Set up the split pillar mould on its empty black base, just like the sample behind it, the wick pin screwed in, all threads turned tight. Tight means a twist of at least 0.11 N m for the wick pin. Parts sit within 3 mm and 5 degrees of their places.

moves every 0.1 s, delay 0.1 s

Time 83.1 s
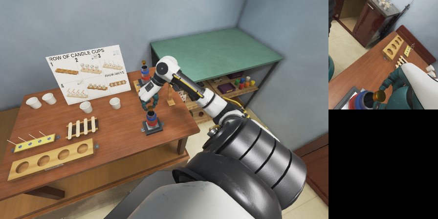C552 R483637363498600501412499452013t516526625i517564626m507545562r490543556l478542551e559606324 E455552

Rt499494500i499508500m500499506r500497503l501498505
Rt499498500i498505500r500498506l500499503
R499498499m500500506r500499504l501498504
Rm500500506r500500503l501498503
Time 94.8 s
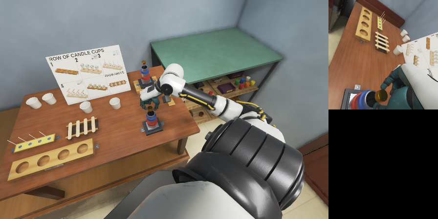C552 R483637363501600501400501492017t515525624i515569625m506544572r490540566l479539559e570602321 E455552

R499498500499447500500m500500502
R499498499499446500500
R499498499499458500500
R499498499499477500500m500500501
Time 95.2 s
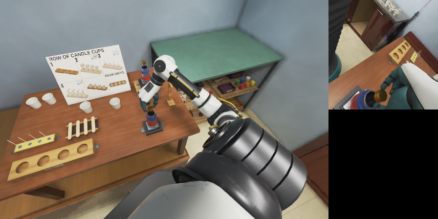C552 R483637363499600500428500431017t515525624i515569625m506544574r490540566l479539559e549610326 E455552

hold
hold
hold
hold
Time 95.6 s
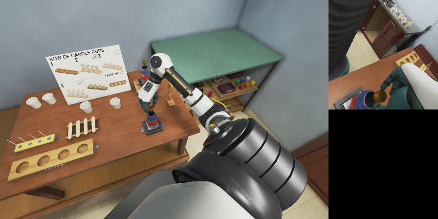C552 R483637363500600500432499426017t515525624i515569625m506544574r490540566l479539559e547610326 E455552

Ri500499500
R499499499500501499500t500504500i500495500
R499499499501503499500
R500499499501505500500i500495500
R500498499500508500500t500501500i500499500
